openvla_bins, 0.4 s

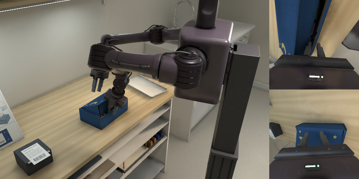R -218 1 1446, -23 96 17, 51 -3 86, 40. L -124 117 1359, -28 74 61, 87 46 -16, 19. Base. Camera 850, 1 -87 -49

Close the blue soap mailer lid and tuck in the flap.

177 116 102 125 127 131 1 128 128 128 128 128 128 44 128 128 128
